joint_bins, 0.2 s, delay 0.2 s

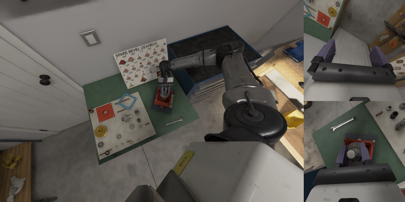R joints 56 67 -89 95 -60 80 -120, 351 -350 984, -52 53 -67, 71 71 1, 31. L joints -23 135 28 92 130 -87 21, 486 395 1433, 0 0 -100, 0 100 0, 94. Torso joints 583. Base. Head -47 68. Camera 198 -42 1627, 25 -28 -93, -74 -68 0

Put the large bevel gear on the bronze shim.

122 121 126 117 128 124 120 58 128 128 128 128 128 128 128 255 128 128 128 128 128 128
